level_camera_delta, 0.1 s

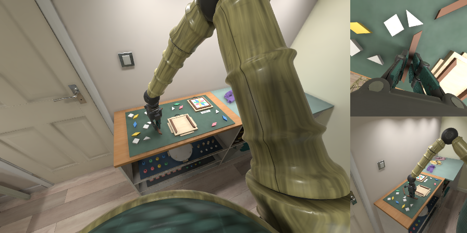R -127 580 535, -1 100 1, 86 0 52, 13. Base. Camera 642, 0 68 73, 100 0 0

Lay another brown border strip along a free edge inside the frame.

R516483512500484499496 B500500500
